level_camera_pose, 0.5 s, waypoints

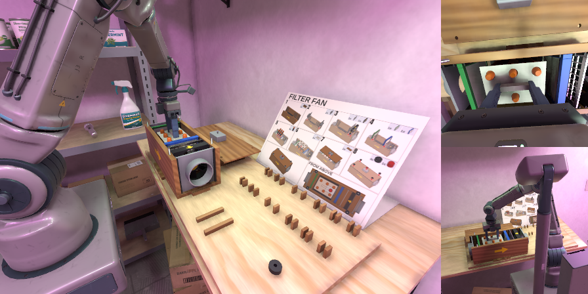R -190 268 721, 0 100 0, 49 0 -87, 59. Base. Camera 416, -2 42 91, 100 4 0
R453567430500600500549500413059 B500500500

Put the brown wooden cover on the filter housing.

R453566430499600500549500413072
